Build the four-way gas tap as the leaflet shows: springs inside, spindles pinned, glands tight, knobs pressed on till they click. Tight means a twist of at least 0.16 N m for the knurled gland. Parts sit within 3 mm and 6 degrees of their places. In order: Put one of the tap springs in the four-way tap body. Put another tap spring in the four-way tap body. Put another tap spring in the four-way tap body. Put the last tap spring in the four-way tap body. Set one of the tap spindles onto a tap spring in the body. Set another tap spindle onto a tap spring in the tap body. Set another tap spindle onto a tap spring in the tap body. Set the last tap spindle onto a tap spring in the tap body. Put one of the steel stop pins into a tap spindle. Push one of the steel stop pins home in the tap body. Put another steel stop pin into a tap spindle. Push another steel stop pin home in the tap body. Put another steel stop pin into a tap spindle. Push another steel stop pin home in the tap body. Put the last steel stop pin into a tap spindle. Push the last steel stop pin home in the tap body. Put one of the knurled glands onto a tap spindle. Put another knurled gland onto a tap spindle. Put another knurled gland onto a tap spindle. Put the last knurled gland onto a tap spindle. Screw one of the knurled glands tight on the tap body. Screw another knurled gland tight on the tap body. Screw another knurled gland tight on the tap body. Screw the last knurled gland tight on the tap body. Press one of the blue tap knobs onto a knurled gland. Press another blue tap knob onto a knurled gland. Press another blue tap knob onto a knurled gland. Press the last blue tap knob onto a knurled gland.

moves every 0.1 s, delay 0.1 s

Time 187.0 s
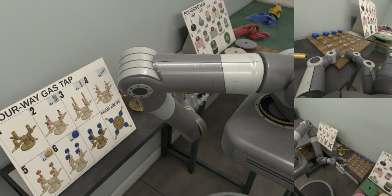C537 R539673491495515599600494506015t500480676i530624657m500518678r470625657e499582385

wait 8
Rt500501500m500499500
Rt500504499i500499502m500494498r500498502
R500501500t500501500i500500501m500499500r500499500
Rt500503499i500498502m500495499r500499501
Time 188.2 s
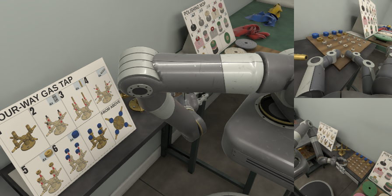C537 R539673491494515599600494506010t500482676i530625657m500515677r470625657e499582386

Rt500500501i500499500m500501500r500500499
Rt500503499i500499501m500496499r500501499
Rt500504501i500503497m500497501r500503497
Rt500505500
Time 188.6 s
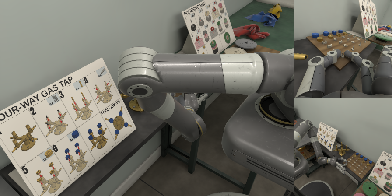C537 R539673491494515599600494506007t500483676i530620661m500513677r470621661e499583386

Rm500497501r500504496
Rt500500499m500495500
Rt500502499m500498499
Rt500505498i500502498m500494497r500502498
